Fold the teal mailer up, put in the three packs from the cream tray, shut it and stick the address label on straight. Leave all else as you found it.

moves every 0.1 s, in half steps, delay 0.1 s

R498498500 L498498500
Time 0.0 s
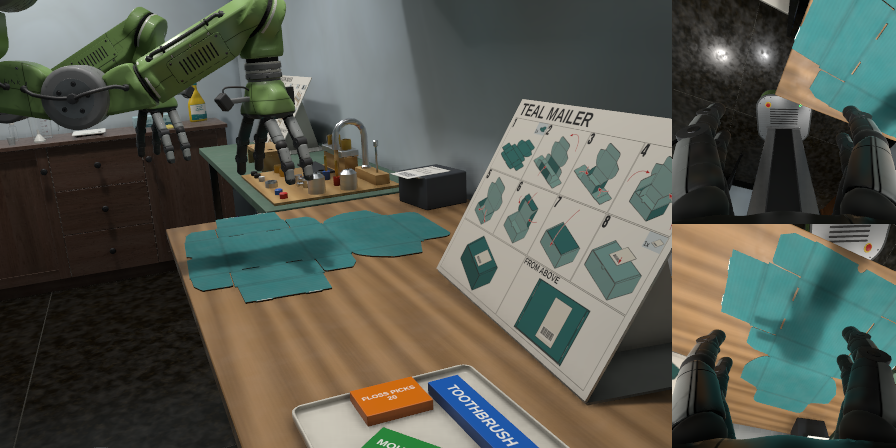C516 R466549516500600500436500577126t518426647i518574647m482574647r482426647e395512504 L400549589500600500564500423126t518574647i518426647m482426647r482574647e329514579

B499497499
B496490495
B493479491
B490469487
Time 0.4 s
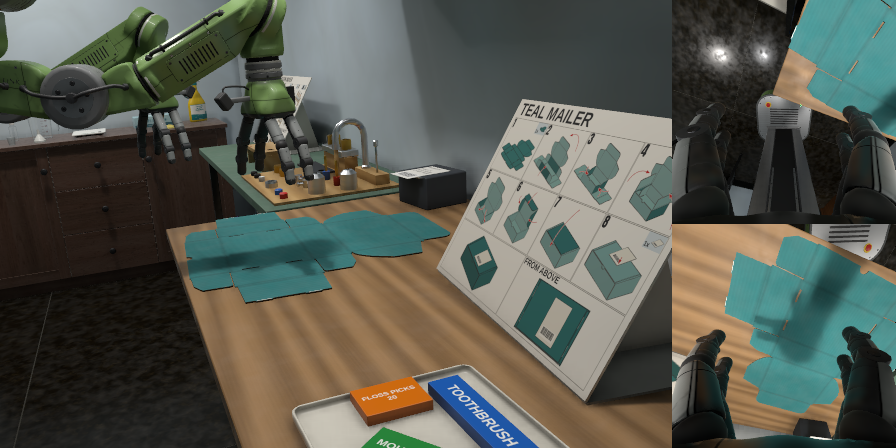C516 R467548513500600500437500578126t518426647i518574647m482574647r482426647e395512502 L401549587500600499563500422126t518574647i518426647m482426647r482574647e330513577

B486461483
B483454480
B482448478
B481445476
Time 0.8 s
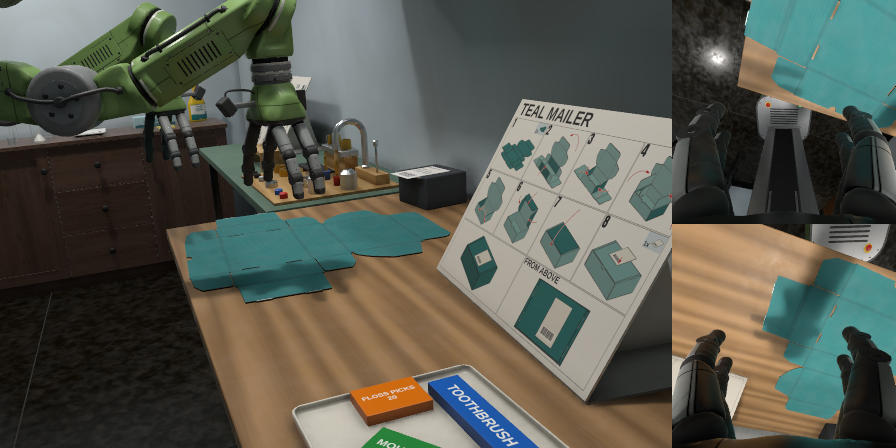C516 R473549486500600500441500581126t518426647i518574647m482574647r482426647e400512482 L411549563500600500559500419126t518574647i518426647m482426647r482574647e338513561

L498500500 B480444475
B480445476
B481447477
B482451479
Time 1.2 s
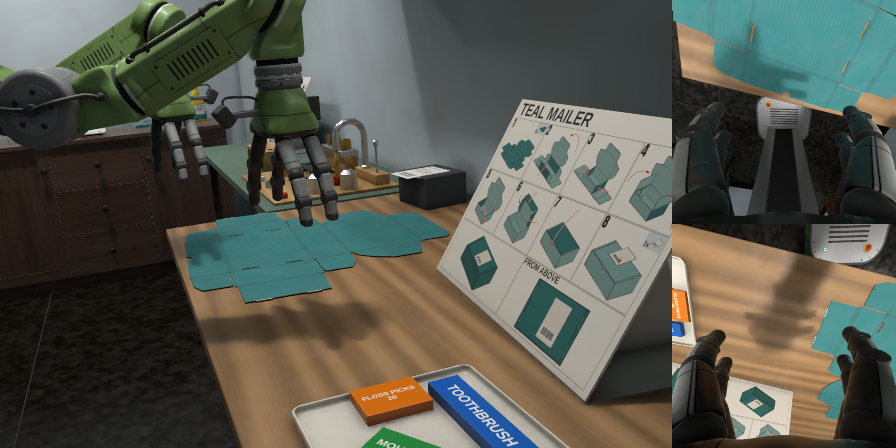C516 R478549450500600500448500585126t518426647i518574647m482574647r482426647e405512452 L423549532500600500552500415126t518574647i518426647m482426647r482574647e349513535

B485458482
B488466485
B491474488
B495484493
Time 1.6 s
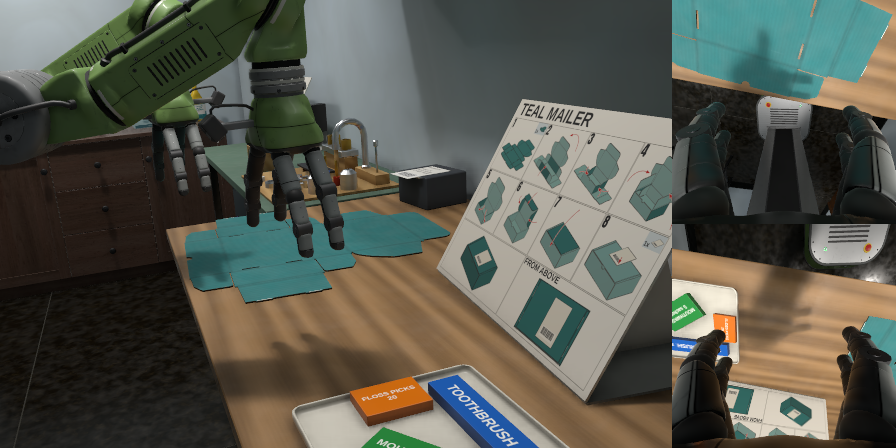C516 R480549423500600501453499588126t518426647i518574647m482574647r482426647e407512425 L429549507500600500547501412126t518574647i518426647m482426647r482574647e357513512

hold
hold
hold
hold
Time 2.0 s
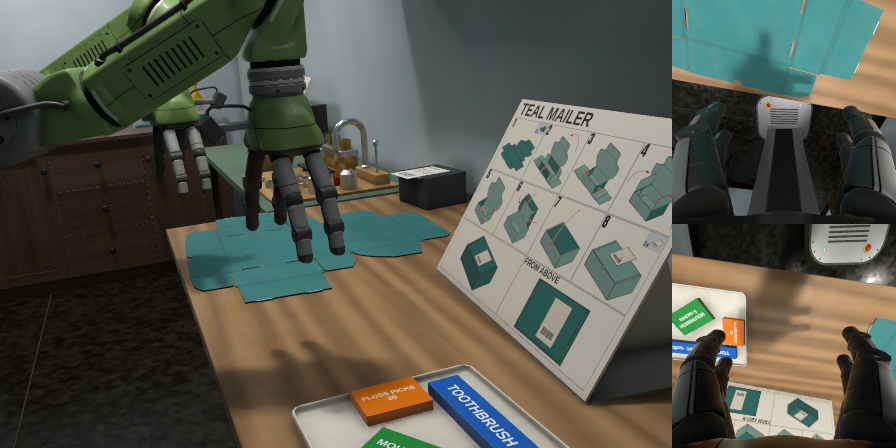C516 R480548422500600500453500588126t518426647i518574647m482574647r482426647e408512424 L430549507500600500547500412126t518574647i518426647m482426647r482574647e358513510

R498500494
hold
hold
hold
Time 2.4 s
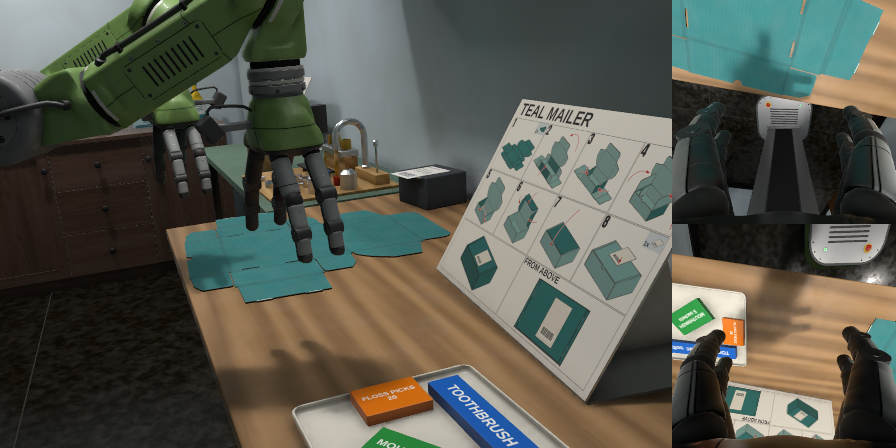C516 R480549421500600500453500588126t518426647i518574647m482574647r482426647e408512424 L430549506500600500547500412126t518574647i518426647m482426647r482574647e358513510

hold
hold
Lt500502499i500498499m500498499r500502499
Lt500510495i500490495m500490495r500510495
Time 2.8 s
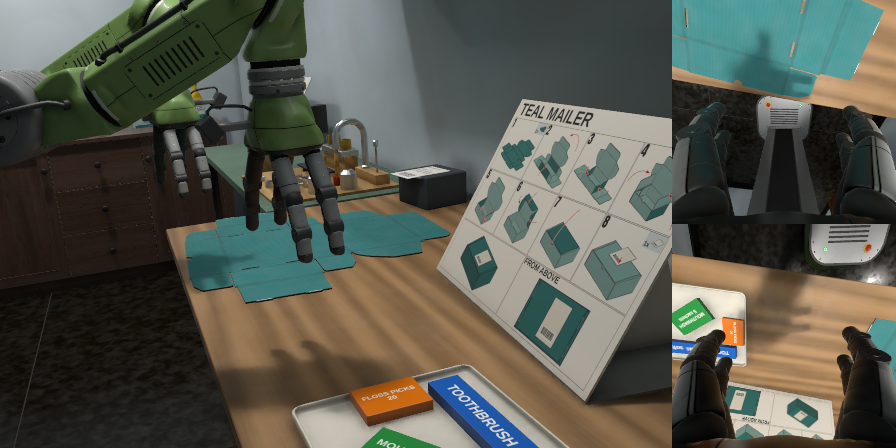C516 R480549422500600500453500588126t518426647i518574647m482574647r482426647e408512424 L430549506500600500547500412126t518574647i518426647m482426647r482574647e358513510

Lt500519488i500480489m500480489r500520489
Lt500523483i500476484m500476484r500524484
Lt500518485i500480486m500480486r500520486
hold
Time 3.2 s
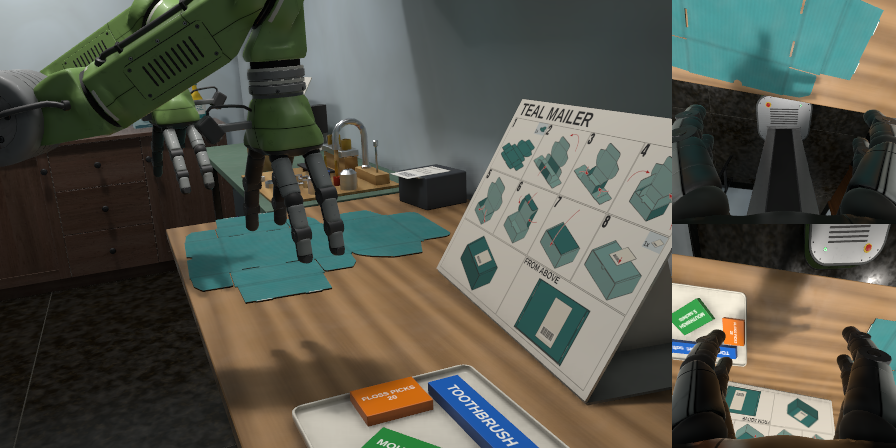C516 R480549421500600500453500588126t518426647i518574647m482574647r482426647e408512424 L430549506500600500547500412126t518595633i518406635m482406635r482594635e358513510

hold
hold
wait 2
L498500506502500500500
L501504516506502500500
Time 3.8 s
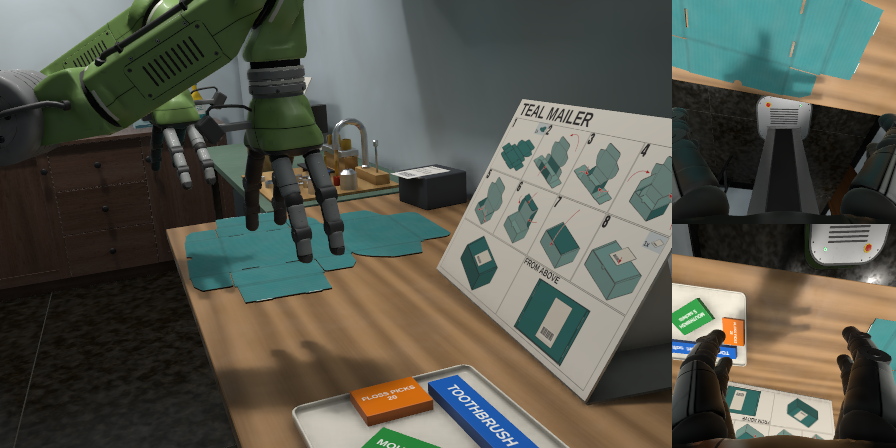C516 R480549422500600500453500588126t518426647i518574647m482574647r482426647e408512424 L430549507500600501547501412126t518601627i518398629m482398629r482602629e358513510

L504506528512504499500
L506508540516504499500
L509508550520504497500
L511510557524506497500
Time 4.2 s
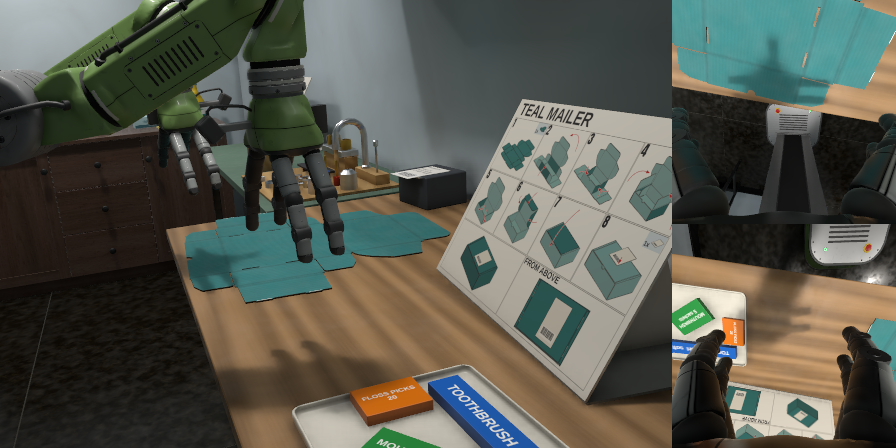C516 R480549422500600500453500588126t518426647i518574647m482574647r482426647e408512424 L431550514500600510545509411126t518601627i518398629m482398629r482602629e359514511

L512510567528508498500e506504502
L515506577532510498500e508502504
L517502585536510500500e506506504
L519498593540512500500e508506504
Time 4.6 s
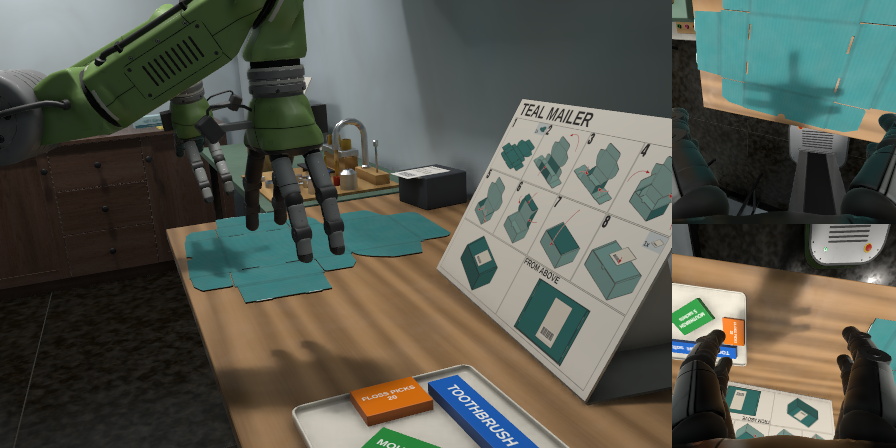C516 R480549422500600500453500588126t518426647i518574647m482574647r482426647e408512424 L436552532502594534538531413126t518601627i518398629m482398629r482602629e360515511

L522492599542516502500e506508504
L524486603546518501500e506510506
L528478605550520503500e506508506
L532470602552524505500
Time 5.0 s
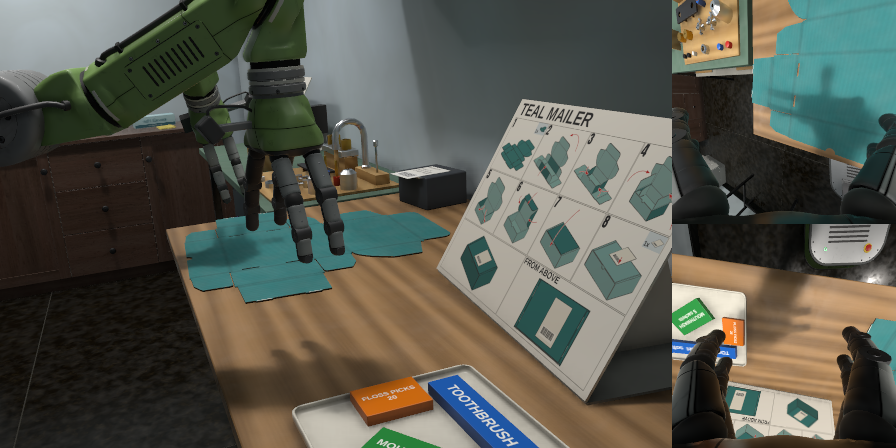C516 R480549422500600500453500588126t518426647i518574647m482574647r482426647e408512424 L442549556506578563526559424126t518601627i518398629m482398629r482602629e362517513

L536464598553526509500
L540458594555528511500
L547454587557532513500
L554452575557536515500e506510508
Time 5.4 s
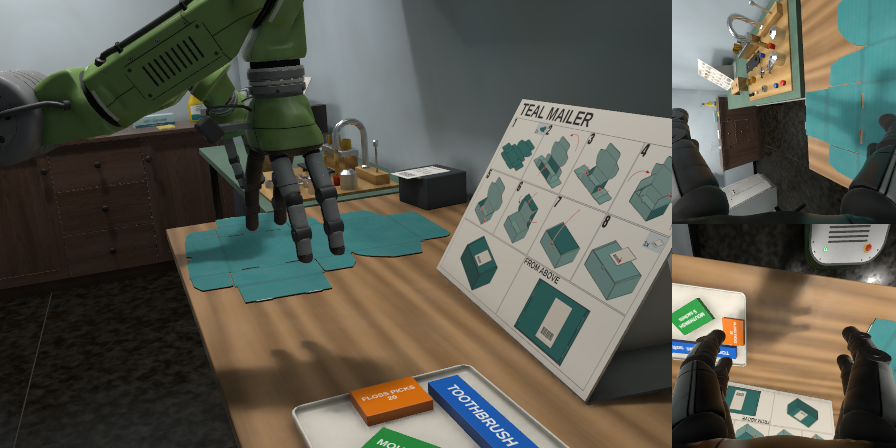C516 R480549422500600500453500588126t518426647i518574647m482574647r482426647e408512424 L451540577516549586506586450126t518601627i518398629m482398629r482603629e365520514

L560452563557538519500e507508510
L565454548557540521500e507510510
L572462534556544525500
L579472519554546529500
